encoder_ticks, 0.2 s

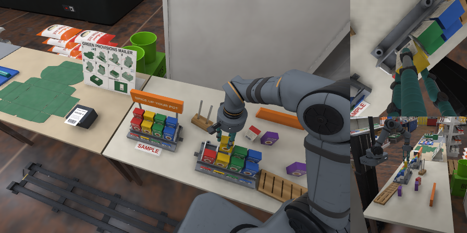R joints 27 -85 26 106 -24 63 32, 400 186 190, 4 -14 -99, 23 -96 14, 42. Torso joints 792. Base. Camera 2 207 817, 50 31 -81, 52 -85 0
2357,1083,2341,3259,1770,2760,2415,42,792,0,0,2048

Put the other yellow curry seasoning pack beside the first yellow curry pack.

2365,1075,2357,3270,1777,2728,2425,38,792,0,0,2048
